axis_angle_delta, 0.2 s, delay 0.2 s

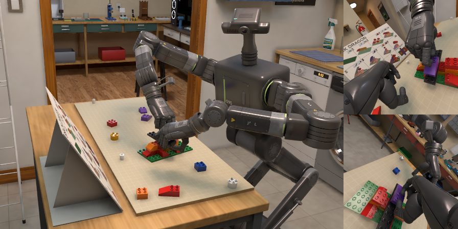R 474 19 93, 0 1 -100, -4 100 1, 8, tips 18 30 107, 18 61 108, 6 45 63, -10 43 56, -22 41 51. L 531 125 93, 4 -30 -95, -74 63 -23, 14, tips 18 -26 107, 17 -67 107, 6 -43 74, -10 -40 66, -21 -39 60. Base. Camera 1183 1042 642, -55 -76 -35, -82 57 4

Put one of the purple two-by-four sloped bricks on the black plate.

right position: 0.1 0.1 -1.2; rotation: -0.04 0.52 0.85 1.4; gripper: 0.0; thumb: 0.0 0.7 -0.4; index: 0.2 -0.9 -0.5; middle: 0.0 0.0 0.0; ring: 0.0 0.0 0.0; little: 0.0 0.0 0.0
left position: 0.0 0.0 0.0; gripper: 1.4; thumb: 0.0 0.0 0.0; index: 0.0 0.0 0.0; middle: -0.1 0.0 0.0; ring: 0.0 0.0 -0.1; little: 0.0 0.0 0.0
base: 0.0 0.0 0.0
